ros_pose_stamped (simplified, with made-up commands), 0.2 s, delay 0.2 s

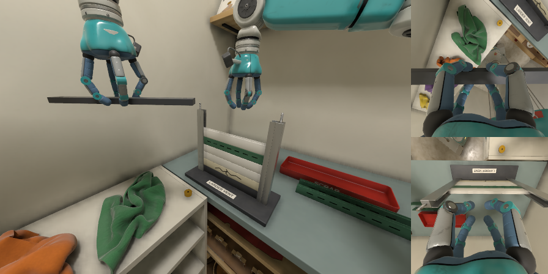R 547 -204 310, 0 1 -100, 99 -15 0, 28, tips 0 -21 123, 21 0 123, 0 20 123, -20 0 123. L 495 95 337, 1 -1 -100, 44 -90 1, 36, tips 0 25 122, 25 0 122, 0 -25 122, -24 0 122. Base. Head -12 21. Camera 168 -18 366, 91 -19 -36, -20 -98 0
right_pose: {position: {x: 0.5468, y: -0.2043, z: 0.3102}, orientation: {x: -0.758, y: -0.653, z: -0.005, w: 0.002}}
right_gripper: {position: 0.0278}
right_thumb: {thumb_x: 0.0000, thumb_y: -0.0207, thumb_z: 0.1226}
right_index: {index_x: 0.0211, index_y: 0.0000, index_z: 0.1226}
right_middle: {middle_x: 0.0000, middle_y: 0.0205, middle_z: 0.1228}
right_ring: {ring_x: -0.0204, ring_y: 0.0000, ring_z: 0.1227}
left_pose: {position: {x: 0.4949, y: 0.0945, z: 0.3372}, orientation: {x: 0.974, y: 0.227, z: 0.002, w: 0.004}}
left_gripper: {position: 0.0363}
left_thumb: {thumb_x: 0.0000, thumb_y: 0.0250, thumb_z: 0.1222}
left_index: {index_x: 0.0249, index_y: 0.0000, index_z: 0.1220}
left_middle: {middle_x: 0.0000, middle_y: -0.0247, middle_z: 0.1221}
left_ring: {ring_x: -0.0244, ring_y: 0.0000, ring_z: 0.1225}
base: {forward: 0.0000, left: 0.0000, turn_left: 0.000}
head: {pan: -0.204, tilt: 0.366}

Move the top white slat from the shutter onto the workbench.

right_pose: {position: {x: 0.5650, y: -0.1881, z: 0.2308}, orientation: {x: -0.759, y: -0.651, z: -0.006, w: 0.001}}
right_gripper: {position: 0.0277}
right_thumb: {thumb_x: 0.0000, thumb_y: -0.0212, thumb_z: 0.1230}
right_index: {index_x: 0.0211, index_y: 0.0000, index_z: 0.1229}
right_middle: {middle_x: 0.0000, middle_y: 0.0204, middle_z: 0.1229}
right_ring: {ring_x: -0.0205, ring_y: 0.0000, ring_z: 0.1225}
left_pose: {position: {x: 0.4947, y: 0.0941, z: 0.3380}, orientation: {x: 0.974, y: 0.227, z: 0.002, w: 0.004}}
left_gripper: {position: 0.0217}
left_thumb: {thumb_x: 0.0000, thumb_y: 0.0045, thumb_z: 0.1119}
left_index: {index_x: -0.0031, index_y: 0.0040, index_z: 0.1069}
left_middle: {middle_x: -0.0020, middle_y: 0.0023, middle_z: 0.1071}
left_ring: {ring_x: 0.0056, ring_y: 0.0040, ring_z: 0.1055}
